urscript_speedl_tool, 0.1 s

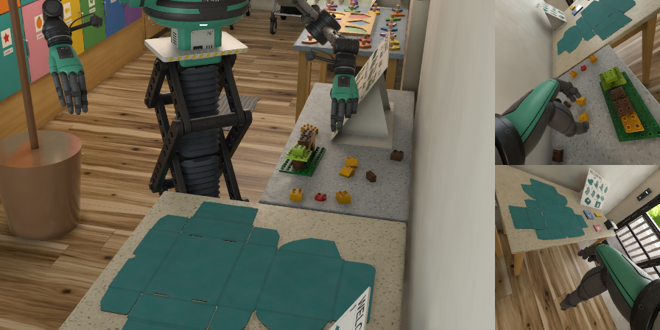R -412 577 1536, 0 100 0, 44 0 -90, 96, tips 15 -12 123, 21 106 124, 4 106 125, -13 107 122, -28 104 102. L 267 718 1764, 0 100 -1, 10 1 99, 53, tips 15 -13 124, 23 -81 125, 6 -81 125, -10 -40 66, -22 -39 59. Base. Camera 843, 1 44 90, 100 -2 0

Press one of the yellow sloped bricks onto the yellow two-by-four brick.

speedl(in_tool([0.000, 0.000, 0.000, 0.00, 0.00, 0.00]), a=5) # right
rq_move(0) # right
set_thumb([0.000, 0.000, 0.000]) # right
set_index([0.000, 0.000, 0.000]) # right
set_middle([0.000, 0.000, 0.000]) # right
set_ring([0.000, 0.000, 0.000]) # right
set_little([0.000, 0.000, 0.000]) # right
speedl(in_tool([-0.067, -0.010, 0.010, 0.03, -0.02, 1.34]), a=5) # left
rq_move(111) # left
set_thumb([0.000, 0.000, 0.000]) # left
set_index([0.000, 0.000, 0.000]) # left
set_middle([0.000, 0.000, 0.000]) # left
set_ring([0.000, 0.000, 0.000]) # left
set_little([0.000, 0.000, 0.000]) # left
set_base([0.000, 0.000, 0.00])
